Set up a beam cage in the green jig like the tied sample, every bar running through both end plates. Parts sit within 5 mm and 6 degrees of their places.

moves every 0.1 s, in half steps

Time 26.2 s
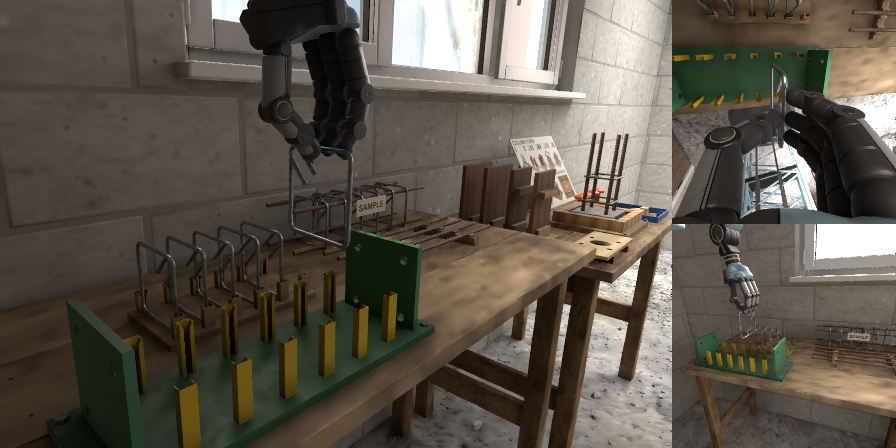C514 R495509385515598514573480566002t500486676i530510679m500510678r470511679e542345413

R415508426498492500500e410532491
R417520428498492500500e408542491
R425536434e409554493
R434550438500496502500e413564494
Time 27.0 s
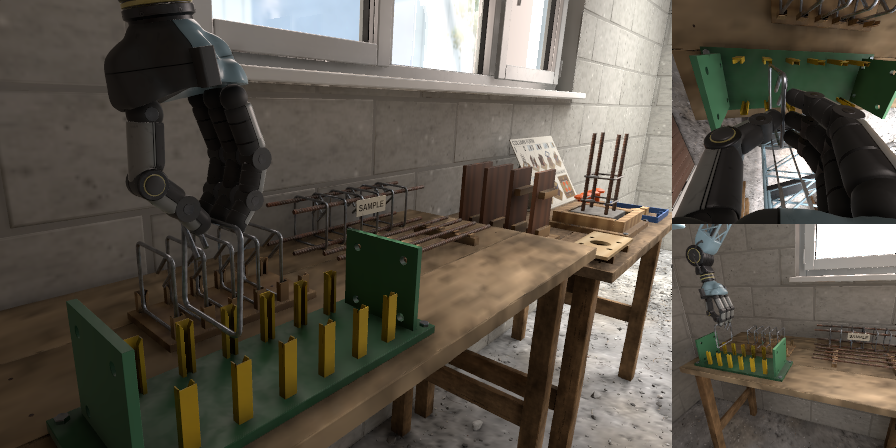C514 R471526363514598515569480569002t500486676i530510679m500511678r470511679e508367410

R492514490
hold
hold
hold
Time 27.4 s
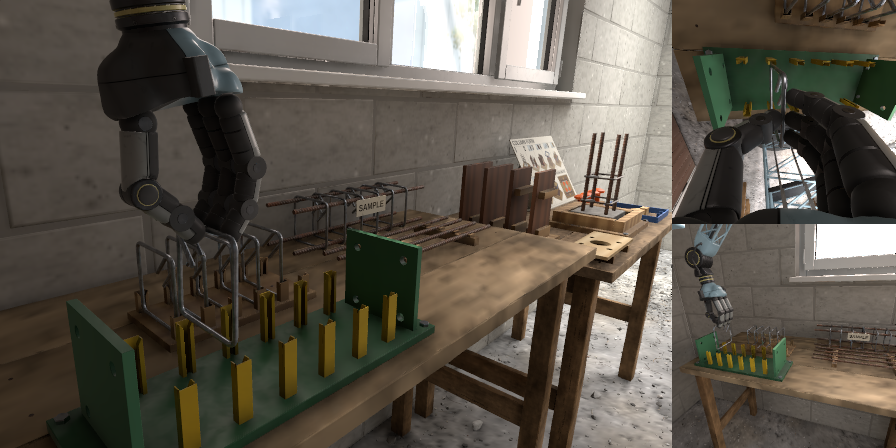C514 R470527362514598515569480569002t500486676i530510679m500511678r470511679e506369409

hold
R500504500503500497500
R500512498505500493500
R500522498505500493500
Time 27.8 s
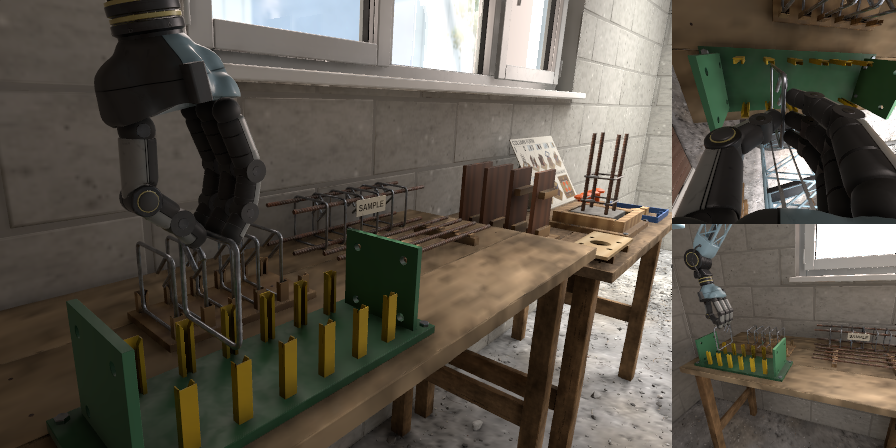C514 R470528362516597517568477569002t500486676i530510679m500511678r470511679e503370408

R498530498503500495500r500493497
R500540500
R500548500
R500554500e484552503
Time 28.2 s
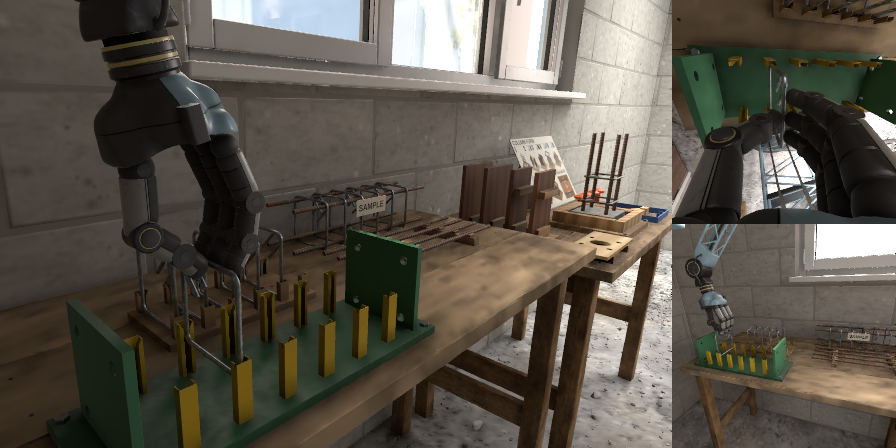C514 R470537362518597518568475569002t500486676i530510679m500510678r470510678e499377408

R500556500e487554505
R502548500e491550504
R500536500t500508497i500496498m500497499r500495498e492534502
R500518500t500503499i500498499m500499499r500498499
